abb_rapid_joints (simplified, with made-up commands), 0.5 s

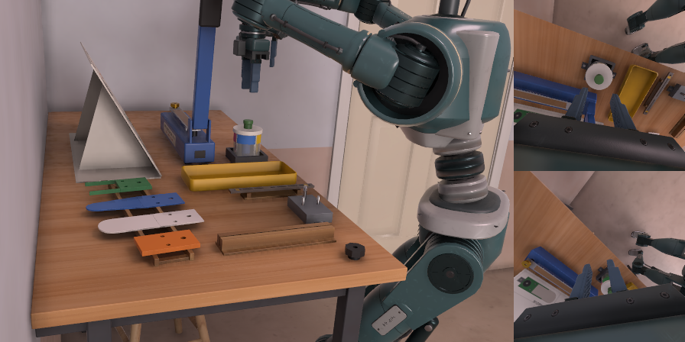R joints 113 35 -102 77 -72 97 117, 532 -210 240, 0 -1 -100, -97 -24 0, 28. L joints 110 4 -101 72 -68 89 -64, 485 -30 200, 0 1 -100, -78 63 1, 42. Torso joints 384. Base. Camera -140 1199 438, 41 -85 -32, -89 -45 6
T_ROB_R: MoveAbsJ [113.1,34.8,-101.6,76.9,-72.4,96.6,117.2], v10, fine, tool0;
T_ROB_R: g_MoveTo 28.3;
T_ROB_L: MoveAbsJ [109.9,4.4,-100.6,71.8,-68.3,88.6,-63.8], v10, fine, tool0;
T_ROB_L: g_MoveTo 41.7;
Set_torso [384.1];
Set_base [0.0,0.0,0.0];

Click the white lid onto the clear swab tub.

Stop;
